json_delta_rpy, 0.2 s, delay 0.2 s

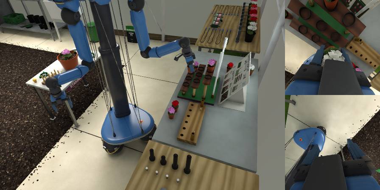R 264 -452 165, 0 0 -100, 0 -100 0, 94. L 350 514 255, 10 28 -96, 95 -31 1, 52. Base. Camera 1394 -200 1097, -72 21 -66, 35 93 -8

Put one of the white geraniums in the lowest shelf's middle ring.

{"left": {"grip": 0.52}, "base": {"forward": -1.2, "left": -0.6, "turn_left": 0.0}}
